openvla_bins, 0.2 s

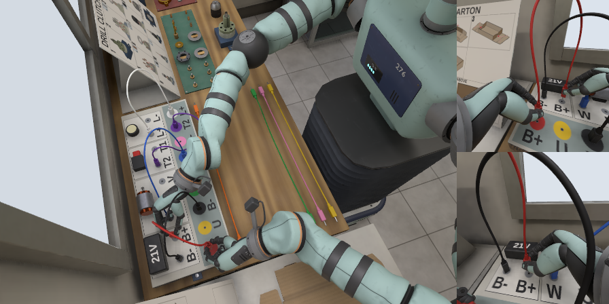R -133 185 660, 10 95 28, -99 11 -2, 2, tips 13 29 104, 13 50 105, 6 37 54. L -40 213 641, -56 -2 83, 55 -75 36, 1, tips 13 -29 104, 13 -50 105, 5 -37 55. Base. Camera 746, -3 -45 -89

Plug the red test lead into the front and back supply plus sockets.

128 130 133 125 129 128 0 128 128 128 128 128 128 128 128 128 128 130 134 128 128 128 0 128 128 128 128 128 128 128 128 128 128 128 128
